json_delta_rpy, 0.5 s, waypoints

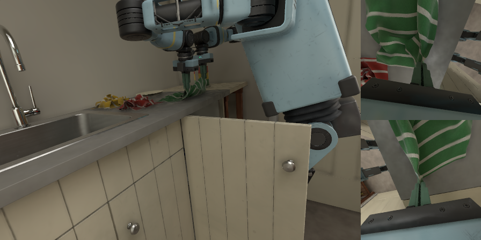R 409 -155 1002, -1 4 -100, 100 -2 -1, 3. L 391 71 978, 11 -8 -99, -99 2 -11, 2. Base. Camera -90 838 1064, 56 -79 -26, -83 -55 -12

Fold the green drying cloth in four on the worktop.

{"right": {"position": {"x": 28.9, "y": 64.6, "z": 23.6}, "rotation": {"roll": 4.9, "pitch": -0.1, "yaw": 0.0}, "grip": 0.00}, "left": {"position": {"x": -30.6, "y": -1.5, "z": -14.2}, "rotation": {"roll": 0.6, "pitch": -10.9, "yaw": 0.3}, "grip": 0.00}, "base": {"forward": -0.1, "left": 0.0, "turn_left": 0.0}}
